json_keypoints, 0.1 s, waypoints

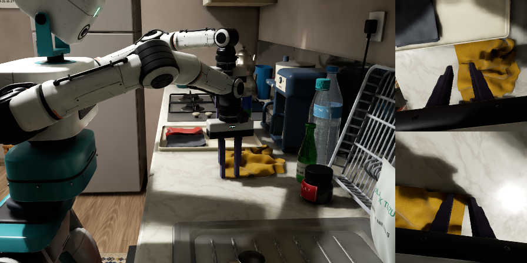R 538 18 15, 3 1 -100, -99 -14 -3, 32. L 544 206 141, 0 0 -100, 100 1 0, 33. Base. Camera 389 -973 446, 5 96 -29, 100 -5 0
{"right": {"points": [535.1, 17.4, 134.8, 563.8, 22.0, 15.5, 512.6, 14.9, 14.1]}, "left": {"points": [543.3, 205.2, 261.2, 570.2, 205.8, 141.3, 516.9, 205.3, 141.2]}, "base": [0.0, 0.0, 0.000]}

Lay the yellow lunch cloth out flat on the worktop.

{"right": {"points": [535.0, 17.4, 131.8, 563.7, 22.0, 12.5, 512.6, 14.9, 11.1]}, "left": {"points": [542.3, 206.3, 261.7, 569.6, 206.2, 141.8, 516.2, 205.5, 141.6]}, "base": [-0.3, 0.0, 0.001]}
